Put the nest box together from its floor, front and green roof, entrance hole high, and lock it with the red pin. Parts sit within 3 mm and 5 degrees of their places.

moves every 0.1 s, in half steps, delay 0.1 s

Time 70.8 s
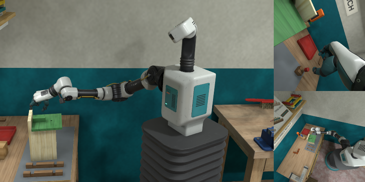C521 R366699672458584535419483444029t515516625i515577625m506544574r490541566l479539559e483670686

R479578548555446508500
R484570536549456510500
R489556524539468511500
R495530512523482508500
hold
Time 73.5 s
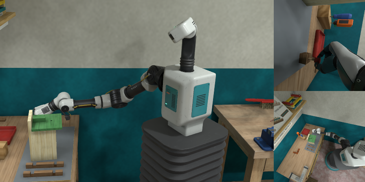C521 R361719681441567545439500421005t515533624i516562625m506544565r490541558l479540553e482677678

R504472499m500501497r500501498l500501499
R504452499
R503440497502500499500
R509430489
R514426477501500498500
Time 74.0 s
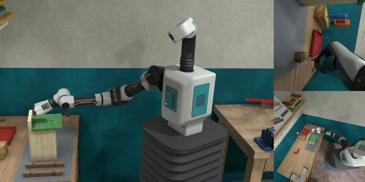C521 R361710681442567546439500421006t515533624i516562625m506545562r490542556l478541552e483673683

R524422455503500497500
R533418438505502496500
R540414427505502496500
R544414426505502496500
R546416425504502499500
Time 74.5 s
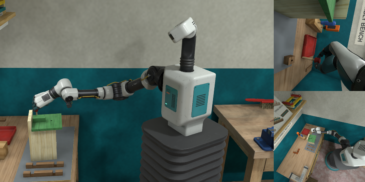C521 R368691668444567548438504422006t515533624i516562625m506545562r490542556l478541552e484669688

R546416425504502501500
R549420427503502503500
R554424423503502503500
R561432419501502504500
R565442417499500502500
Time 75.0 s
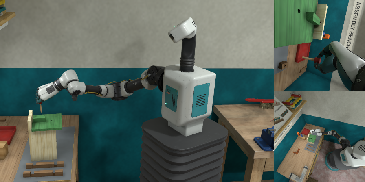C521 R381671648443564551437505423006t515533624i516562625m506545562r490542556l478541552e481672682

R569458412497498503500
R569474410494498502500
R562492414492498502500
R551506422490496503500
R537518443
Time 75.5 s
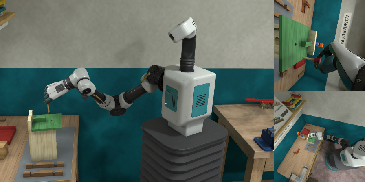C521 R396666628440565546438499421006t515533624i516562625m506545562r490542556l478541552e482688659

R523524466496498501500
R512518484498500501500
R505508494
hold
hold
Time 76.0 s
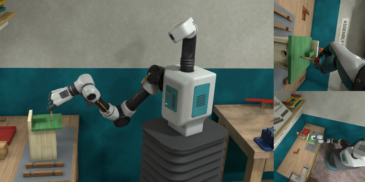C521 R399670623440566545439498421006t515533624i516562625m506545562r490542556l478541552e486693653

hold
R501494498498500499500
R499494498496500499500
hold
hold
hold
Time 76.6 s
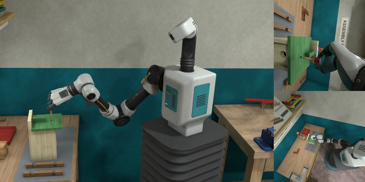C521 R399670623440567544439496421006t515533624i516562625m506545562r490542556l478541552e485692654

R502498499499500498500
R502502499
R502506499
R502508499
R504506499
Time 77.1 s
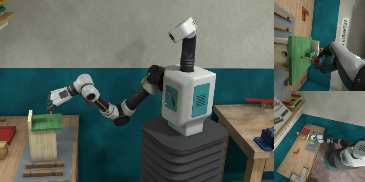C521 R399671623441568543439497421006t515533624i516562625m506545562r490542556l478541552e486692655

R503504497t502512497r499501499l500501499
R503502497
hold
hold
hold
R501506498502500499500
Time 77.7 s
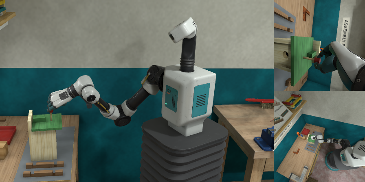C521 R399673623441568543439497421006t516532624i516561625m506545562r489543555l478542551e487693655

R501516498
R501522498
R502522499
R502522499
R502520499
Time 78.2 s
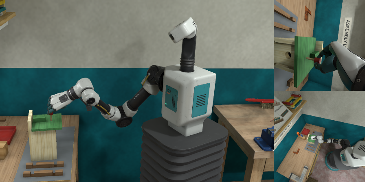C521 R399678623441568544439498421006t516532624i516561625m506545562r489543555l478542551e490695656

R501518498
R501514498
R501514498
R501514498
R501514498
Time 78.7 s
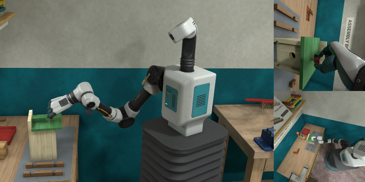C521 R398683623441568544439497421006t516532624i516561625m506545562r489543555l478542551e492696656

R501512498
R502506499
hold
hold
hold
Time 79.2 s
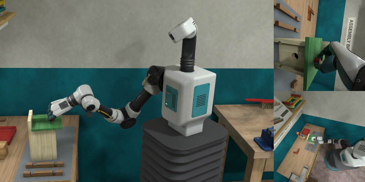C521 R398685623441568544439497421006t516532624i516561625m506545562r489543555l478542551e494697656

Rt501506498i501494498
Rt500501500i500499500
Rt500498500i500502500
Rt500496500i500504500
Rt500496500i500504500
R501498498t500496500m500500501r500500501l500500501
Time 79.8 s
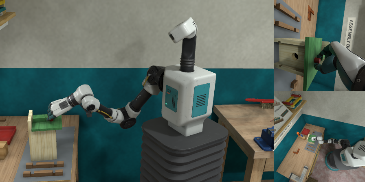C521 R398685623441568544439497421012t516528625i516565625m506545562r489543555l478542551e494697656

Rt500498500m500499505r500499504l501498504
Rm500498507r501497505l501497504
R507484496t499498500i499502500m500498505r500498506l501499503
R514466490i499502500m500498504r500499503l500500502
R524448482t500491500i500509500m500499503r500500502l500500502
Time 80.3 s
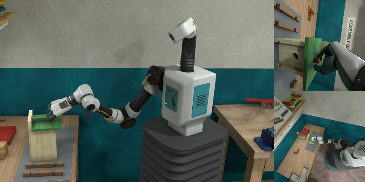C521 R399682623441568544439498421015t515525625i515568626m506542570r490540562l478540555e493697655

R535442472m500500502r500500502
R547438463i500506500m500501502r500500502l501500502
R559438455m500502503r500500502
R559442455r500500502l500500502
R549454462r500500502
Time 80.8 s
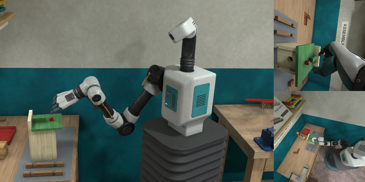C521 R412667613440568544439497421028t515517624i515576626m506544574r490540565l478540559e491699632

R532468475l500500501
R517484488
hold
R502496499
Rl501499500
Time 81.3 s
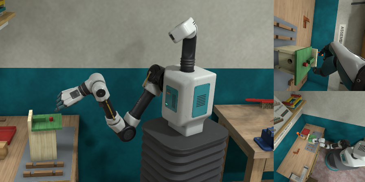C521 R414665611441568544439498421028t515517624i515577626m506544574r490540566l478540559e492698622

hold
hold
hold
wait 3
R503496497
hold
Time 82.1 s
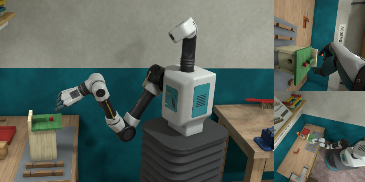C521 R414665611441568544439498421028t515517624i515577626m506544574r490540566l479539559e492698622

hold
hold
hold
hold
hold
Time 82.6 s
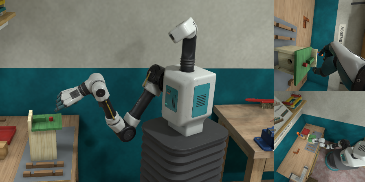C521 R414665611441568544439498421028t515517624i515577626m506544574r490540566l479539559e492698621

hold
hold
hold
hold
hold
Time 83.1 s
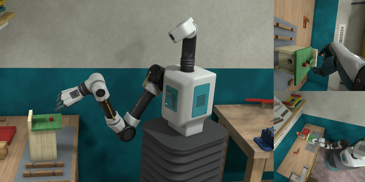C521 R414665611441568544439498421028t515517624i515577626m506544574r490540566l479539559e492698621

done
